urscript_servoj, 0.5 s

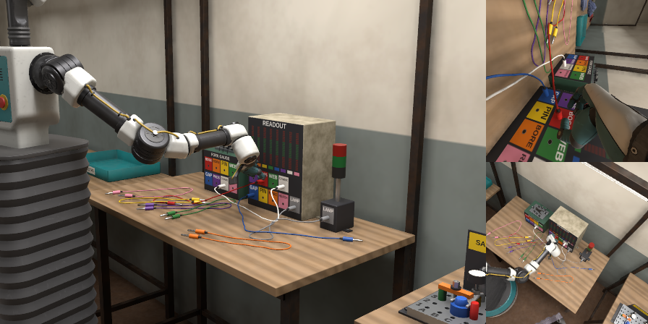R joints 20 48 67 95 -55 -127, 559 -515 972, 77 -20 -60, 25 97 0, 12, tips 18 28 106, 17 66 108, 6 43 73, -10 41 63, -21 38 58. Torso joints 457. Base. Camera -1019 -1588 1435, 79 57 -21, 59 -81 0
servoj([0.3485, 0.8430, 1.1735, 1.6518, -0.9581, -2.2095])
rq_move(224)
set_thumb([0.018, 0.028, 0.106])
set_index([0.017, 0.066, 0.108])
set_middle([0.006, 0.043, 0.073])
set_ring([-0.010, 0.041, 0.063])
set_little([-0.021, 0.038, 0.058])
set_torso([0.457])
set_base([0.000, 0.000, 0.0000])

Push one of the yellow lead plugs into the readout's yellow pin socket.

servoj([-0.0885, 1.1132, 1.6677, 1.5258, -0.5702, -1.5883])
rq_move(223)
set_thumb([0.017, 0.028, 0.106])
set_index([0.017, 0.065, 0.108])
set_middle([0.006, 0.044, 0.075])
set_ring([-0.010, 0.040, 0.065])
set_little([-0.021, 0.039, 0.059])
set_base([0.000, 0.000, 0.0002])
